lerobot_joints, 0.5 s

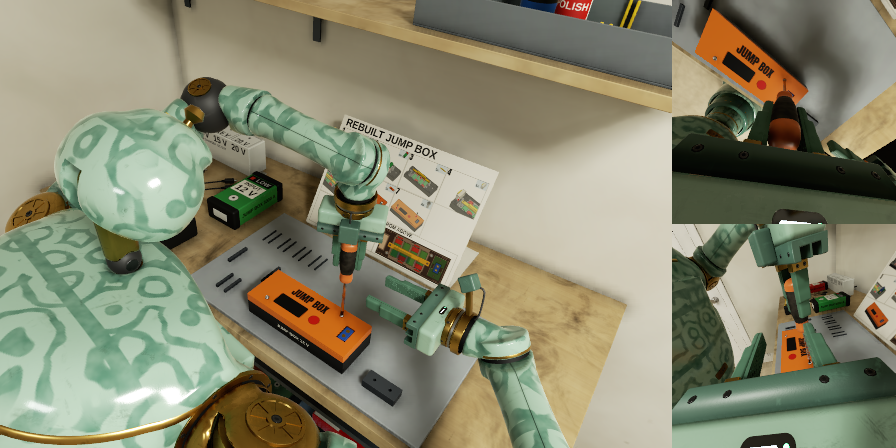R joints 75 64 -75 109 -31 62 -109, 430 -126 222, -12 99 -6, 99 12 -1, 50. L joints 124 5 -99 88 146 -105 -35, 447 -30 223, 2 4 -100, 54 -84 -3, 29. Torso joints 285. Base. Camera -56 -440 804, 59 52 -61, 69 -72 5
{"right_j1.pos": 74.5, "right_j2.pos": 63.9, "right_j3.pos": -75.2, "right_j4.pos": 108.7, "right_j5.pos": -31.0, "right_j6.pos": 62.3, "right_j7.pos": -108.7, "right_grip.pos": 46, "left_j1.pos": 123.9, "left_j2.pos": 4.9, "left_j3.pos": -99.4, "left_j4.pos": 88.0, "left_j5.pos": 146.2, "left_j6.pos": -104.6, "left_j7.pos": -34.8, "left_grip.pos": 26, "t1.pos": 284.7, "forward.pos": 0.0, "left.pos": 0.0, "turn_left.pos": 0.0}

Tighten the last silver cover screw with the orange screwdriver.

{"right_j1.pos": 74.6, "right_j2.pos": 63.9, "right_j3.pos": -75.2, "right_j4.pos": 108.6, "right_j5.pos": -31.0, "right_j6.pos": 62.4, "right_j7.pos": -108.7, "right_grip.pos": 46, "left_j1.pos": 119.9, "left_j2.pos": 5.9, "left_j3.pos": -94.9, "left_j4.pos": 89.7, "left_j5.pos": 143.7, "left_j6.pos": -109.2, "left_j7.pos": -49.4, "left_grip.pos": 0, "t1.pos": 284.2, "forward.pos": 0.1, "left.pos": 0.0, "turn_left.pos": 0.0}
